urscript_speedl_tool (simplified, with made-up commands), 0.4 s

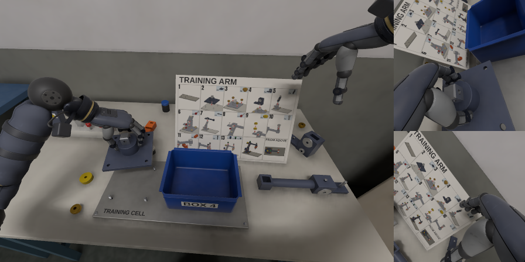R 277 193 349, 0 100 0, -31 0 95, 96, tips 15 -12 123, 21 106 124, 4 106 125, -13 107 122, -28 104 102. L -215 390 341, 0 100 1, -92 0 -39, 50, tips 16 -14 124, 24 -80 125, 6 -79 125, -10 -42 56, -22 -41 51. Base. Head 2 44. Camera 524, 0 70 71, 100 0 0

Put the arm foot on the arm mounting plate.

right: speedl(in_tool([0.000, 0.000, 0.000, 0.00, 0.00, 0.00]), a=5)
right: rq_move(0)
right: set_thumb([0.000, 0.000, 0.000])
right: set_index([0.000, 0.000, 0.000])
right: set_middle([0.000, 0.000, 0.000])
right: set_ring([0.000, 0.000, 0.000])
right: set_little([0.000, 0.000, 0.000])
left: speedl(in_tool([0.140, 0.035, 0.097, 0.01, 0.01, 0.40]), a=5)
left: rq_move(163)
left: set_thumb([0.000, 0.000, 0.000])
left: set_index([0.000, 0.000, 0.000])
left: set_middle([0.000, 0.000, 0.000])
left: set_ring([0.000, 0.000, 0.000])
left: set_little([0.000, 0.000, 0.000])
set_base([0.000, 0.000, 0.000])
set_head([0.00, 0.00])
